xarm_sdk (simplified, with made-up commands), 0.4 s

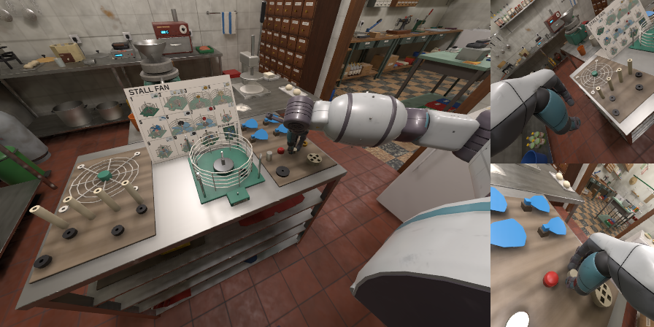R 586 -534 28, -1 0 -100, 36 -93 -1, 17, tips 22 41 152, 30 78 153, 5 79 154. L 620 439 284, 1 -1 -100, -93 38 -1, 18, tips 21 -31 153, 23 -84 155, 9 -54 93. Base. Head -33 45. Camera 226 -44 496, 60 -39 -70, -54 -84 0
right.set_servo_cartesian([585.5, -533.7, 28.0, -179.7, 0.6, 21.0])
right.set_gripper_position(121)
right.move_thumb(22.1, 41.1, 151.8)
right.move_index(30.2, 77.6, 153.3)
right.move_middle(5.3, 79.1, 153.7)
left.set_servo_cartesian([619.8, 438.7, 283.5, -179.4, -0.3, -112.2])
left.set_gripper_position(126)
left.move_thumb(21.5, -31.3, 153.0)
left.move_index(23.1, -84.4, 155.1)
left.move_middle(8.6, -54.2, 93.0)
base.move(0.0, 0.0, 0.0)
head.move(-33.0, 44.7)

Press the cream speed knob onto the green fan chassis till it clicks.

right.set_servo_cartesian([585.8, -533.1, 61.0, -179.7, 0.5, 11.6])
right.set_gripper_position(11)
right.move_thumb(22.1, 48.3, 149.7)
right.move_index(30.1, 74.0, 152.2)
right.move_middle(5.6, 75.4, 152.5)
left.set_gripper_position(128)
left.move_thumb(21.6, -30.9, 153.1)
left.move_index(23.0, -84.7, 155.2)
left.move_middle(8.6, -54.2, 93.1)
base.move(0.0, -0.1, 0.0)
